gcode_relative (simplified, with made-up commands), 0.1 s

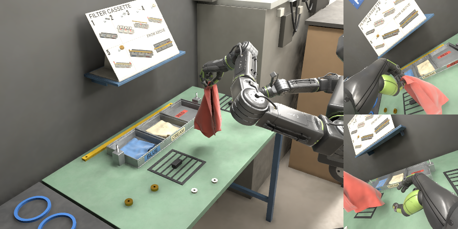R 505 -138 161, 27 87 -40, 96 -26 9, 38, tips 15 20 125, 24 73 126, 6 73 126, -10 40 66, -22 39 60. L 551 91 347, 27 0 -96, -96 0 -27, 0, tips 16 -43 122, 24 -57 124, 5 -56 124, -10 -43 56, -22 -42 51. Base. Camera -1 1255 915, 47 -74 -48, -86 -51 -5

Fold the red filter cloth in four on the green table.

T1 G91 G1 X1.8 Y2.7 Z-1.1 A3.3 B0.3 C-1.3 S36.2
T1 M100 (middle) 0.0 -1.0 0.0
T2 G91 G1 X0.6 Y-5.4 Z-0.1 A0.0 B0.2 C0.1 S0.0
